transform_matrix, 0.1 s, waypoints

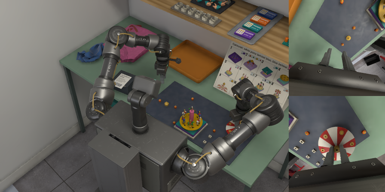R 571 -221 82, 0 0 -100, 83 -55 0, 19. L 571 264 158, 0 0 -100, -92 -39 0, 34. Base. Camera -653 -635 1566, 53 46 -71, 61 -79 -5
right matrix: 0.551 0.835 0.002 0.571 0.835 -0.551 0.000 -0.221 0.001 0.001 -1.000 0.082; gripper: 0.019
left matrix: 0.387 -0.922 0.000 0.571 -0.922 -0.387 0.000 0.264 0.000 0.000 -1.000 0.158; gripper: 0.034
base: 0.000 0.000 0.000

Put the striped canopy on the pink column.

right matrix: 0.543 0.840 -0.003 0.563 0.840 -0.543 -0.002 -0.202 -0.003 -0.001 -1.000 0.143; gripper: 0.012
left matrix: 0.385 -0.923 0.002 0.571 -0.923 -0.385 0.000 0.265 0.001 -0.002 -1.000 0.158
